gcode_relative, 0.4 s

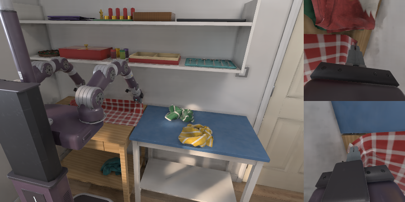R 685 -242 920, 57 -4 -82, -82 -2 -57, 2. L 681 236 904, 56 4 -83, 83 -1 56, 3. Base. Camera -578 -639 1537, 88 20 -42, 23 -97 1

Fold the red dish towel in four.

T1 G91 G1 X-32.0 Y-0.4 Z0.5 A0.3 B5.5 C0.0 S0.0
T2 G91 G1 X-29.7 Y-0.3 Z0.3 A0.0 B5.7 C-0.1 S4.1
